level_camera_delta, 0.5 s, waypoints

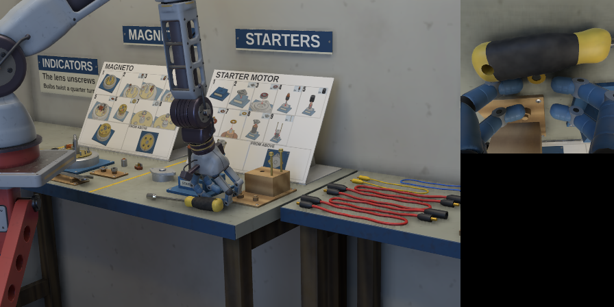R -43 562 1816, 24 93 27, -75 0 66, 30, tips 19 -23 130, 18 23 131, -18 23 130, -18 -23 131. Base. Camera 573, -1 24 97, 100 4 0

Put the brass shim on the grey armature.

R500507500500500500495t500502499i500495497m500494498r500506497 B500500500
